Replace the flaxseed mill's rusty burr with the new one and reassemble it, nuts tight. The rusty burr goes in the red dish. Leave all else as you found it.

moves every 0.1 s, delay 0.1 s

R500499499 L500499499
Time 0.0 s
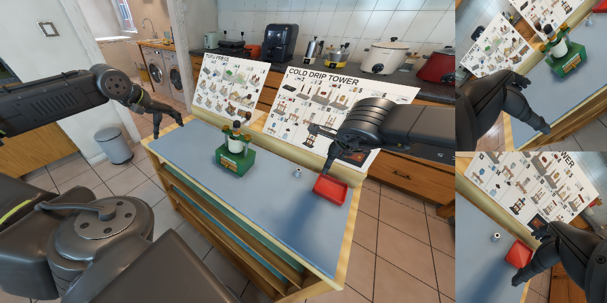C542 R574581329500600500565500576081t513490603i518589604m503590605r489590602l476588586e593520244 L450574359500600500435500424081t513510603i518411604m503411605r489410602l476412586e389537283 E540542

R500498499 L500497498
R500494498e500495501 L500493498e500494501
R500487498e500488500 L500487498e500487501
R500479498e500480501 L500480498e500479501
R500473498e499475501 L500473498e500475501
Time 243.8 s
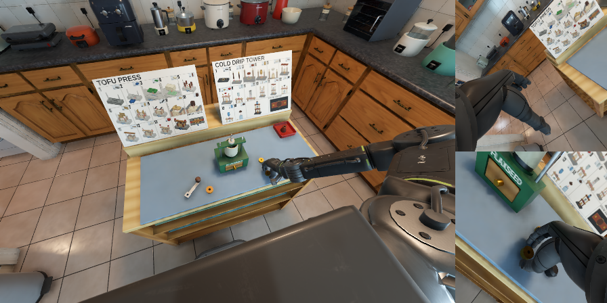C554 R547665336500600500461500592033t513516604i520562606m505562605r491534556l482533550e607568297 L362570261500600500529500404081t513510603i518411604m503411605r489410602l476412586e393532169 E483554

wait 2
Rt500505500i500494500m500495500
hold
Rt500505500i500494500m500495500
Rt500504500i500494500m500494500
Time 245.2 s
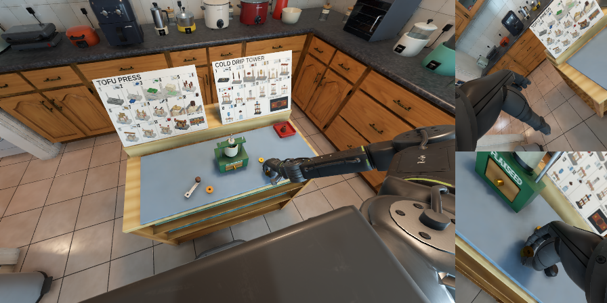C554 R547665336500600500461500592019t512522604i520554606m505554605r491534553l483533548e607568297 L362570261500600500529500404081t513510603i518411604m503411605r489410602l476412586e393532169 E483554

R501466500r500500498l500500498
R501448500
R501432500t502513497r500500498l500500498
R500423499t502514496i499492498m500494498r500500498
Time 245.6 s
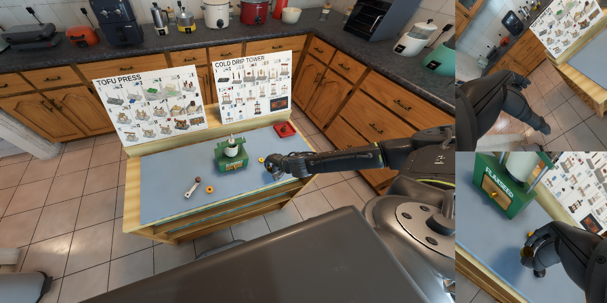C554 R547653336500600500461500592019t512522604i520554606m505554605r492534551l482533546e611563294 L362570261500600500529500404081t513510603i518411604m503411605r489410602l476412586e393532169 E483554

R498418499t502516495i499491497m500493497r500500498l500501498
R494417500r500501498
R487421502500497500500i498490497
R477429504500493500500l500501499
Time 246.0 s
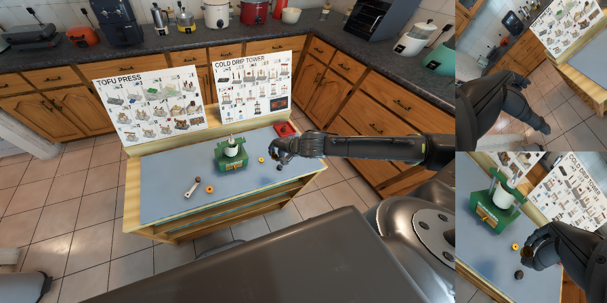C554 R546626337500600500462500592018t513523604i521553606m506554605r492534549l482534544e618555284 L362570261500600500529500404081t513510603i518411604m503411605r489410602l476412586e393532169 E483554

R469443506500482500500i498491497r500501499
R466458508499468500500
R464472509499457500500e488490524 Le500501500
R463480510500451501500
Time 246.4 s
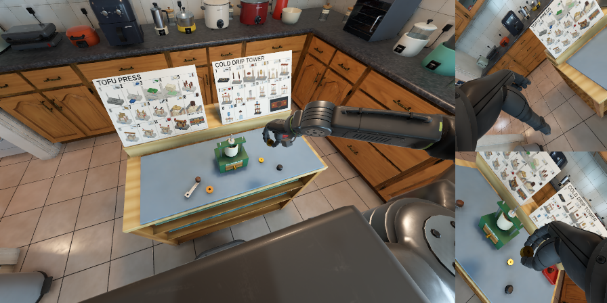C554 R537608338501600500441501581018t513523604i520553606m506554605r492535548l482534543e617552285 L362570261500600500529500404081t513510603i518411604m503411605r489410602l476412586e393532169 E483554

R459486511501449501500
R455490511501448501500
R452494512500448501500
R449497513500448501500
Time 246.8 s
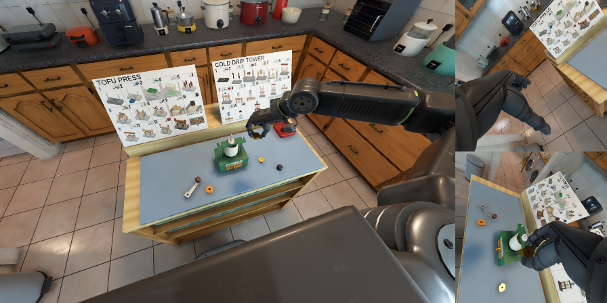C554 R523603342501600500406501535018t513523604i521553606m506554605r492535548l482534543e610549297 L362570261500600500529500404081t513510603i518411604m503411605r489410602l476412586e393532169 E483554

R449499513500448501500
R450500511500448501500
R456502509500448501500e436509542
R463504507500448501500e434509535
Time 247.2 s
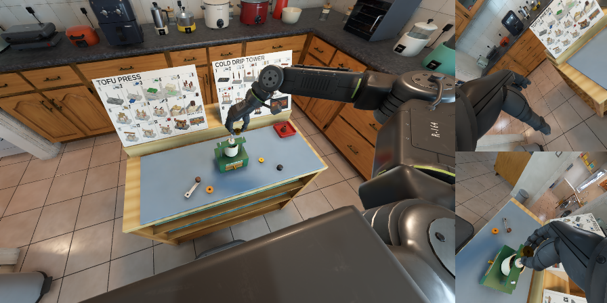C554 R506603346501600499403501475018t513523604i521553606m506554605r492535548l482534543e592549314 L362570261500600500529500404081t513510603i518411604m503411605r489410602l476412586e393532169 E483554

R469513506501448502500e433509529
R470525506501449501500e427505524
R475534504501453501500e425501518 Le499501501
R482537503501458500500e428491512 Le499500501
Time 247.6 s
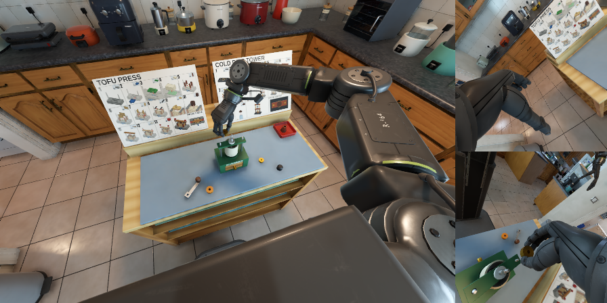C554 R495609349500600499434499425018t513523604i521553606m506554605r492535548l482534543e570552325 L363570261500600500529500404081t513510603i518411604m503411605r489410602l476412586e394532169 E483554

R492531501501468500500t503516496m499493498r500501499l500501499e443487506
R499523501501480500500e463491502
R502514500
hold
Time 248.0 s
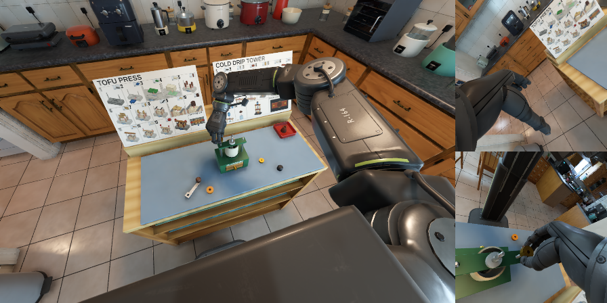C554 R492619349500600499464499407018t513523605i520553606m505553605r492536547l482535542e551550328 L363571261500600500529500404081t513510603i518411604m503411605r489410602l476412586e394532168 E483554

hold
R501501499501500500500
R501500499
hold
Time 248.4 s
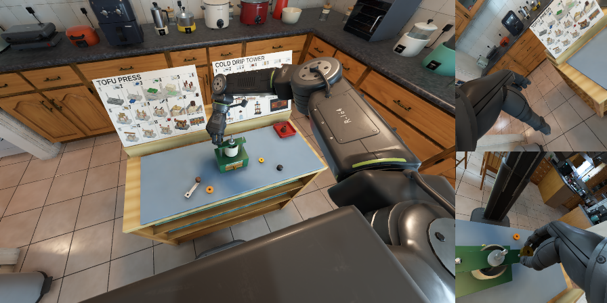C554 R492621350500600500465500406018t514523605i520553606m505553605r492536547l482535542e549550328 L363570261500600500529500404081t513510603i518411604m503411605r489410602l476412586e394532168 E483554

hold
R502501499
R501502499
R501504499
R501504499
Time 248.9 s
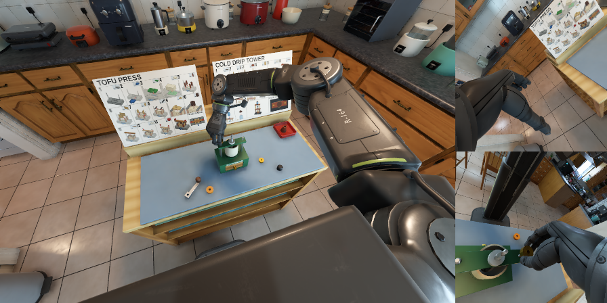C554 R492621350500600500465500406018t514523605i520553606m505553605r492536547l482535542e549550328 L363570261500600500529500404081t513510603i518411604m503411605r489410602l476412586e394532168 E483554

R501505499t501517495i498490497m500495498
R501505499
R501504499
hold
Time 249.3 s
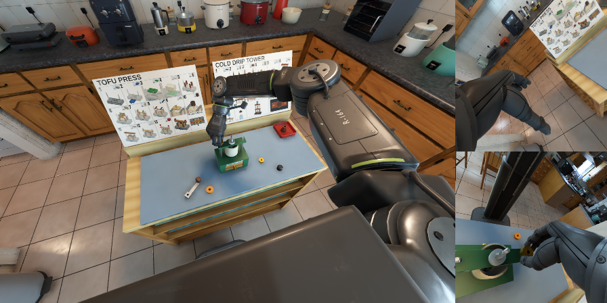C554 R492623350500600500465500406018t514523605i520553606m505553605r492536547l482535542e549551328 L363570261500600500529500404081t513510603i518411604m503411605r489410602l476412586e394532168 E483554

hold
hold
hold
R501502499
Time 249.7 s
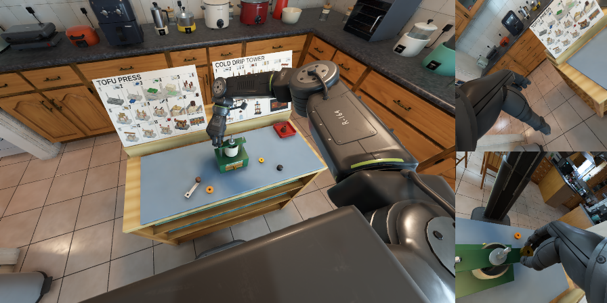C554 R492623350500600500465500406018t514523605i520553606m505553605r492536547l482535542e548552328 L363570261500600500529500404081t513510603i518411604m503411605r489410602l476412586e394532168 E483554

R501504500500502500500
R501504500500506500500t500516495
R501502499500514500500
R501500499500531500500
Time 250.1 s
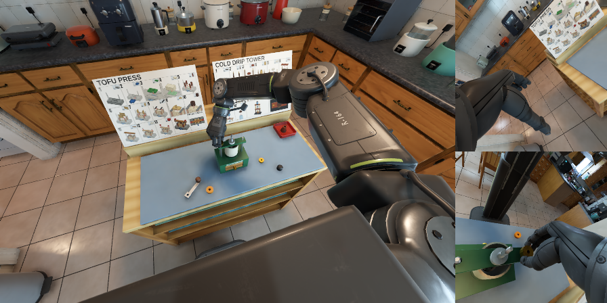C554 R492624350500600500462500408018t513523605i520553606m505553605r492536547l482535542e548552328 L363570261500600500529500404081t513510603i518411604m503411605r489410602l476412586e394532168 E483554

R501500499500550500500e549501495
R501500499500563501500
R501500500500569501500
R501500500500570501500
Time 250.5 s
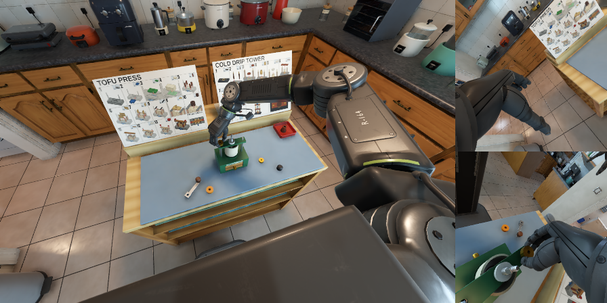C554 R492625350501600500419501442018t512522604i520553605m505553605r492536547l482535542e561552327 L363570261500600500529500404081t513510603i518411604m503411605r489410602l476412586e394532169 E483554

R500500499500568501500
R500500499500553502500
R500500499500536503500
R501500500500524502500t504517495i498492497e479463498
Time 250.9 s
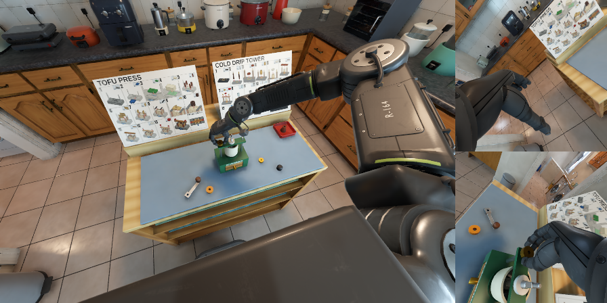C554 R491625350501600500400501510018t511522604i520552605m505553605r492536547l482535542e570541324 L362570261500600500529500404081t513510603i518411604m503411605r489410602l476412586e393532169 E483554

R502500500500519500500e479470498
R502500499500517499500e486481498
R501500497500516499500
R501500498500517500500
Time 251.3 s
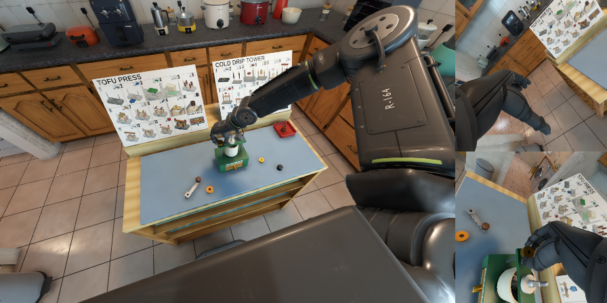C554 R492624350500600500405500532018t511522604i519553605m505553605r492536547l482535542e565530324 L363570261500600500529500404081t513510603i518411604m503411605r489410602l476412586e394532169 E483554

R501500499500519501500
R501501499500532500500t506517496m500493498e530548500
R501500499500548500500
R501500500501563500500
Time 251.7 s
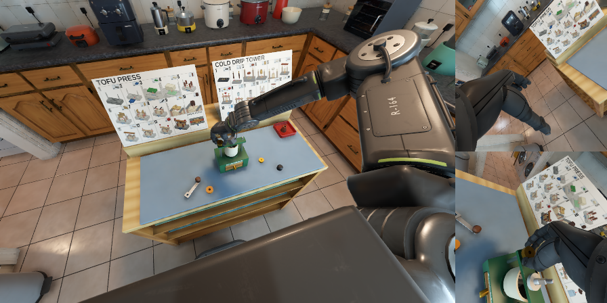C554 R491624349501600499417501555018t510523604i519553605m505554606r492536547l482535542e571537323 L362570261500600500529500404081t513510603i518411604m503411605r489410602l476412586e393532168 E483554

R502500501502570500500m500491497e481531508
R502500501501572500500e458513512
R502500500501571500500e440492512
R502500499500571499500e428476509 Le499498501
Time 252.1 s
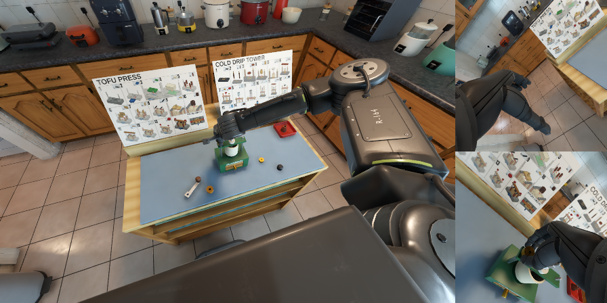C554 R491624350499600499480501598017t514524605i519553605m505555606r492536547l482535542e569549325 L363570261500600500529500404081t513510603i518411604m503411605r489410602l476412586e394533169 E483554

R502500499501571498500e417464502
R502500498500571498500e415461494
R503500498500571498500t501514495i499491498e420469488
R503500498500572498500e428478483
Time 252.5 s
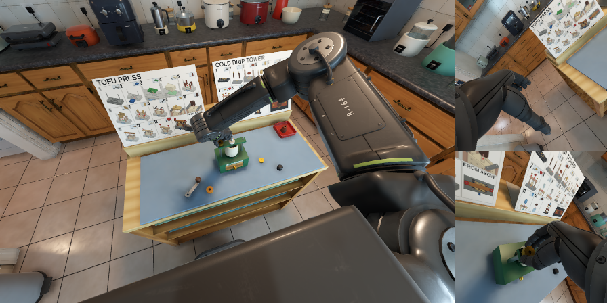C554 R492625350499600500556501583017t514524605i520553605m505555606r492536547l482535542e544539327 L363570261500600500529500404081t513510603i518411604m503411605r489410602l476412586e394532169 E483554

R502500498500570499500e437487481
R501499497500553499500e454495485
R500499497500531500500t499515495m500493497
hold
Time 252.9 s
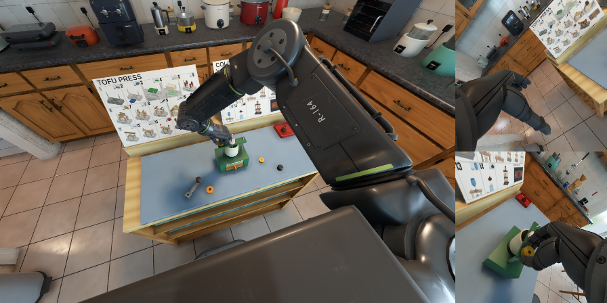C554 R492625350500600501597500525017t515524604i520552606m505554606r492536547l482535542e524533322 L363570261500600500529500404081t513510603i518411604m503411605r489410602l476412586e394532168 E483554

hold
hold
R500500497499499500500t500513497i499493498m500493498
R499500497499497500500t500505499i499497499m500497499
